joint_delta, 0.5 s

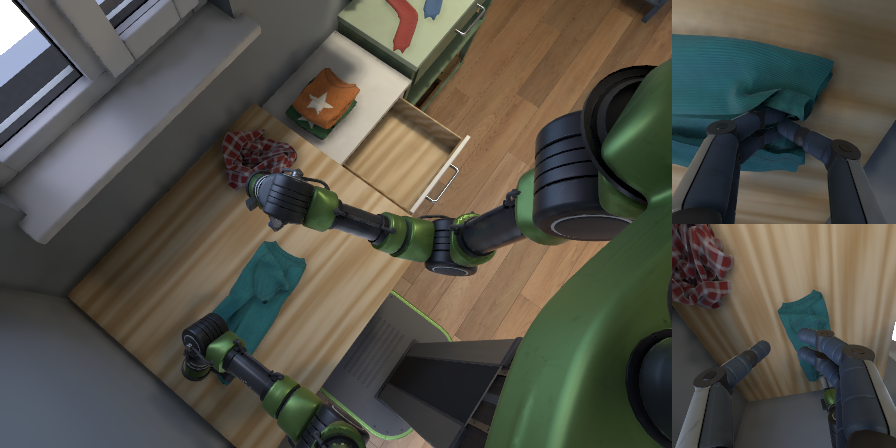R joints -28 1 116 -22 -81 -143, 486 -48 1022, 4 7 -100, -98 20 -3, 30, tips 0 -24 146, 12 23 147, -12 23 147. L joints 3 -3 79 -39 -80 -80, 415 304 775, 0 -3 -100, -8 100 -3, 0, tips 0 2 137, 12 -7 142, -12 -7 141. Torso joints 753. Base. Camera 210 106 1918, 15 -24 -96, -79 -61 3

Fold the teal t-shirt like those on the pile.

R500501499500500500499t500500500i500501499m500500500 L491501494501498510500t500489496i500513497m500512497 B500500500
